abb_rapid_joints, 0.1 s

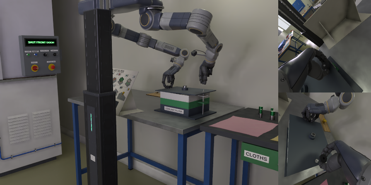R joints 88 82 -112 99 110 -43 -54, 404 -322 1070, 0 0 -100, 63 77 0, 23, tips 15 25 125, 24 64 126, 6 64 125, -10 43 56, -22 42 51. L joints -15 73 -100 39 110 -99 -141, 399 -52 1016, -1 0 -100, 97 -25 -1, 22, tips 12 -28 124, 24 -64 125, 7 -66 125, -10 -41 58, -21 -40 52. Torso joints 791. Base. Camera -881 -1180 1270, 66 73 -17, 74 -67 -1
T_ROB_R: MoveAbsJ [88.2,82.2,-112.0,99.1,109.7,-42.8,-54.5], vmax, fine, tool0;
T_ROB_R: g_MoveTo 23.3;
T_ROB_R: Set_thumb [15.1,25.3,124.6];
T_ROB_R: Set_index [23.7,63.7,125.6];
T_ROB_R: Set_middle [6.1,63.6,125.4];
T_ROB_R: Set_ring [-10.2,42.9,55.9];
T_ROB_R: Set_little [-21.9,41.5,51.2];
T_ROB_L: MoveAbsJ [-15.5,72.5,-100.1,38.5,110.5,-98.9,-141.0], vmax, fine, tool0;
T_ROB_L: g_MoveTo 22.1;
T_ROB_L: Set_thumb [12.2,-28.0,124.0];
T_ROB_L: Set_index [23.9,-64.2,125.5];
T_ROB_L: Set_middle [7.5,-66.0,124.9];
T_ROB_L: Set_ring [-9.5,-40.8,57.6];
T_ROB_L: Set_little [-21.2,-40.1,52.1];
Set_torso [791.1];
Set_base [0.0,0.0,0.0];

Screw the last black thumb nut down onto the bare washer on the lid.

T_ROB_R: MoveAbsJ [88.3,82.2,-112.0,99.1,109.8,-43.0,-54.7], vmax, fine, tool0;
T_ROB_R: g_MoveTo 8.3;
T_ROB_R: Set_thumb [17.5,41.4,120.6];
T_ROB_R: Set_index [22.1,52.8,122.6];
T_ROB_R: Set_middle [6.0,60.6,124.0];
T_ROB_R: Set_ring [-10.5,42.3,56.4];
T_ROB_R: Set_little [-21.4,41.5,51.8];
T_ROB_L: MoveAbsJ [-14.6,72.5,-99.7,39.4,110.7,-97.9,-138.6], vmax, fine, tool0;
T_ROB_L: g_MoveTo 7.1;
T_ROB_L: Set_thumb [20.4,-61.5,109.5];
T_ROB_L: Set_index [20.8,-45.5,118.5];
T_ROB_L: Set_middle [5.3,-48.9,117.9];
T_ROB_L: Set_ring [-10.1,-41.2,56.8];
T_ROB_L: Set_little [-21.0,-40.6,51.4];
